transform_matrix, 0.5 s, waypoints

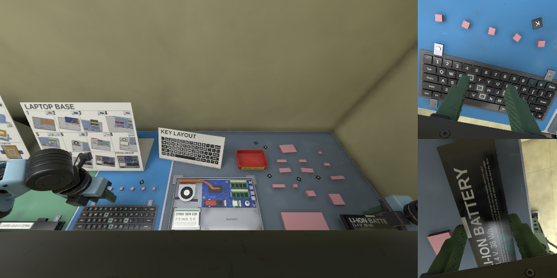R 247 -541 59, 1 0 -100, -100 3 -1, 57. L 319 352 94, 0 1 -100, 0 -100 -1, 48. Base. Head 0 50. Camera 171 0 586, 64 0 -77, 0 -100 0
right matrix: -0.032 -0.999 0.009 0.247 -0.999 0.032 0.000 -0.541 -0.001 -0.009 -1.000 0.059; gripper: 0.057
left matrix: 1.000 0.000 -0.004 0.319 0.000 -1.000 0.010 0.352 -0.004 -0.010 -1.000 0.094; gripper: 0.048
base: 0.000 0.000 0.000
head: -0.001 0.879

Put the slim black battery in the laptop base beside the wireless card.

right matrix: -0.015 -1.000 0.007 0.288 -1.000 0.016 0.005 -0.348 -0.005 -0.007 -1.000 0.064; gripper: 0.048
left matrix: 1.000 0.000 -0.005 0.319 0.000 -1.000 0.010 0.352 -0.005 -0.010 -1.000 0.094
head: 0.000 0.878
